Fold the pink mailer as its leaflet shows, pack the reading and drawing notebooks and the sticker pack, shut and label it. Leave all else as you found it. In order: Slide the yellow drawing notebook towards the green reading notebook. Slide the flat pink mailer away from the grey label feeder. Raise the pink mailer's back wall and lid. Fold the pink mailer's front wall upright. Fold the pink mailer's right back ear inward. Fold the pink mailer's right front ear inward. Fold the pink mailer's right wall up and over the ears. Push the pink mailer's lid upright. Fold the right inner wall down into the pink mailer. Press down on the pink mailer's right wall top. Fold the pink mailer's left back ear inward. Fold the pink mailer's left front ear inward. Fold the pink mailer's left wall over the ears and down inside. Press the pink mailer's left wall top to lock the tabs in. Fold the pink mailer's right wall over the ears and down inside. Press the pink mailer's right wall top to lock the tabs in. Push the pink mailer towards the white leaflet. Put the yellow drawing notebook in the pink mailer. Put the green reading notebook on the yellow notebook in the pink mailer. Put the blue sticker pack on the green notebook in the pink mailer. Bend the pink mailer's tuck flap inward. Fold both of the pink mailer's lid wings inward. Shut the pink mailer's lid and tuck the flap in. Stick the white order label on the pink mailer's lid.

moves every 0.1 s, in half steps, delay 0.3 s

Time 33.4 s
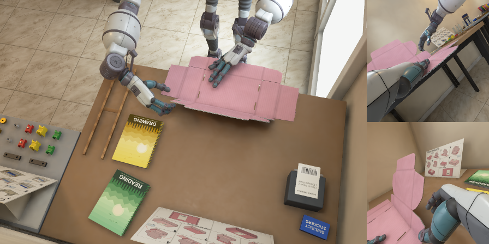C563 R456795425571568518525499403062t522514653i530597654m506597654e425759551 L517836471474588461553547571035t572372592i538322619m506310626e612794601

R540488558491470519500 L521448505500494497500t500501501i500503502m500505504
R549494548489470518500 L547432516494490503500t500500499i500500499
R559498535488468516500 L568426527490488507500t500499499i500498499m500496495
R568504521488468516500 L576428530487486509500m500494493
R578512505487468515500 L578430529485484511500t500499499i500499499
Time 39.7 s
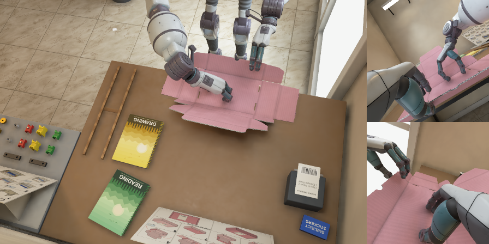C563 R507811437514597518589495454058t521518653i530598655m505596654e442761542 L546804464484580442522560577032t520471654i530419655m506419654e596795621

Rt498500500m498515504 L493508469536500489500t504489498e520500395
L493512471539500489500t504490498
Rt498499500 L491510473537500490500
Rm498515504 L493514474537500490500
Rt498498500 L494516476539500489500t503492499
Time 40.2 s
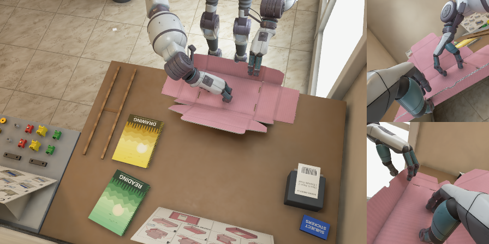C563 R507811437515597517588495453058t521520653i530598655m505597654e442761543 L545803459491594468526534591026t520465653i530419655m506419654e604796596

L495514477534500490500
Rt498497500m499516504 L495510483520500495500
hold
L499508493t501494498
Rt498496501
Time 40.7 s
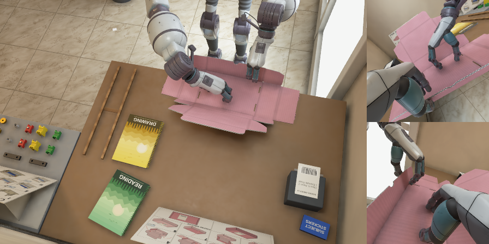C563 R506811437515597517588495453058t521520653i530598655m505598654e442760543 L544805455500600499527501596024t522464653i530419655m506419654e600795573

Lt500497499i500503500m500502500
Rt498495501 Lt499500500i500505500m500505500
Rm498517504 Lt499501500i500505500
Rt497494500 Li500505500m500505500
Li500505500m500505500
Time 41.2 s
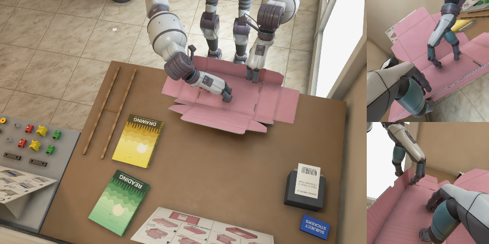C563 R506811437514597518588495453058t522520653i530598655m506598654e442760543 L544805455500600502527498596023t522464653i530421655m506420654e599795571

Rt497493500 Lt500498500i500505500m500505500
Li500506500m500505500
Li500506500m500505500
Rt498493500m499518504 Li500506500m500505500
Lt500496500i500503500m500502500
